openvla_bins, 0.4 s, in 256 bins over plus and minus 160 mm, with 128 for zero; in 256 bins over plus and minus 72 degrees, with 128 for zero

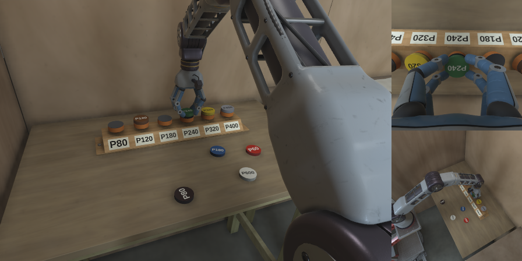R -29 -72 876, -6 86 50, -91 16 -38, 29, tips 19 -22 146, 18 23 146, -18 25 146, -18 -24 146. Camera 465, 6 -86 -50

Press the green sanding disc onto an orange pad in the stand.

128 135 132 128 127 128 28 128 128 128 129 128 128 129 128 128 129 128 127
